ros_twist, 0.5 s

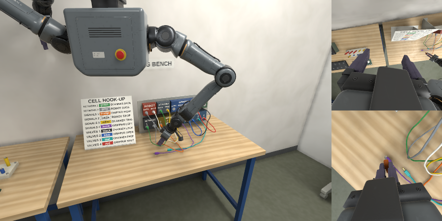R 98 -209 102, 17 49 -85, 95 -33 0, 13. L 243 438 685, 10 -2 -99, 2 -100 2, 94. Base. Camera -850 -263 714, 93 2 -38, 2 -100 0

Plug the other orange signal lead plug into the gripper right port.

right_twist: {linear: {x: 0.140, y: -0.134, z: 0.134}, angular: {x: 0.00, y: 0.00, z: -0.47}}
right_gripper: {position: 0.000}
left_twist: {linear: {x: 0.000, y: 0.000, z: 0.000}, angular: {x: 0.00, y: 0.00, z: 0.00}}
left_gripper: {position: 0.094}
cmd_vel: {linear: {x: 0.000, y: 0.000}, angular: {z: 0.000}}
